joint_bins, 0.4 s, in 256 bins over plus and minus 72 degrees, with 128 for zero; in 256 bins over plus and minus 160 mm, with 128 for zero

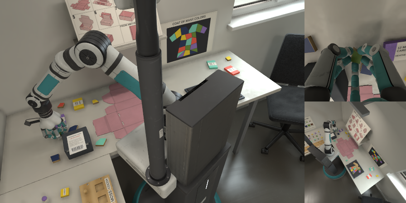R joints -37 38 94 0 47 118, 521 345 839, 0 0 -100, 15 -99 0, 26, tips 0 -20 146, 20 -6 147, 13 16 147, -13 17 146, -16 -6 146. Torso joints 619. Base. Camera -348 437 1688, 56 -48 -68, -69 -72 -6

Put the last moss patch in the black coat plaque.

128 127 128 128 129 128 17 128 128 128 128 128 128 128 128 128 128 128 128 128 128 128 128 128 128 128
